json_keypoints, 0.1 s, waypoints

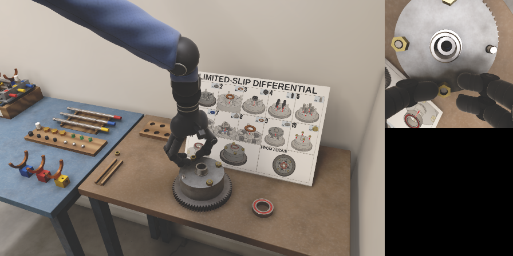R 613 -721 883, 1 -1 -100, -17 98 -1, 22, tips 0 -25 159, 15 19 160, -15 20 160. Base. Camera -131 -587 1524, 81 -15 -57, -22 -97 -6
{"arm": {"points": [612.3, -720.0, 1002.8, 617.1, -741.4, 883.0, 609.8, -700.1, 882.6], "thumb": [0.0, -24.6, 159.1], "index": [15.2, 19.5, 159.7], "middle": [-15.2, 20.4, 159.9]}, "base": [0.0, 0.0, 0.000]}

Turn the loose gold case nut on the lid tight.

{"arm": {"points": [625.4, -733.2, 1002.8, 629.4, -753.2, 882.9, 622.3, -714.5, 882.7], "thumb": [0.0, -21.1, 158.5], "index": [15.2, 19.8, 159.9], "middle": [-15.2, 20.0, 160.0]}, "base": [-0.2, 0.1, 0.000]}
